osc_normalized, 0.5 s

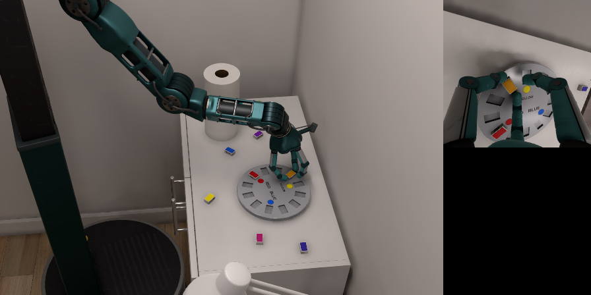R 555 -276 38, 16 -34 -93, -59 -79 19, 35, tips 0 -29 152, 17 10 150, -26 15 152. Base. Camera -79 -1288 1255, 27 67 -69, 93 -37 0

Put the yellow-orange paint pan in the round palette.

[-0.005, 0.057, 0.125, 0.033, -0.013, 0.000, 0.46, 0.000, 0.007, 0.004, 0.038, 0.021, 0.017, 0.007, -0.007, -0.001, 0.000, 0.000, 0.000]
